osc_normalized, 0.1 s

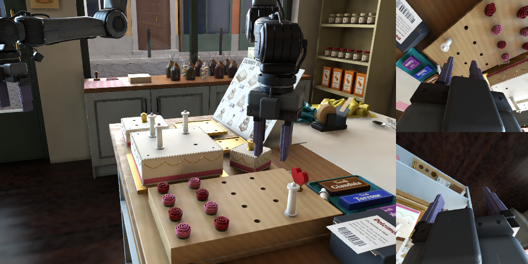R 508 -332 946, 0 0 -100, 0 -100 0, 94. L 479 426 934, 0 0 -100, 2 -100 0, 41. Base. Camera 1091 589 1182, -84 -45 -32, -47 88 0

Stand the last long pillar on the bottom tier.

[0.000, 0.000, 0.000, 0.000, 0.000, 0.000, -1.00, 0.017, 0.089, -0.048, 0.000, 0.000, 0.000, 0.13, 0.000, 0.000, 0.000]
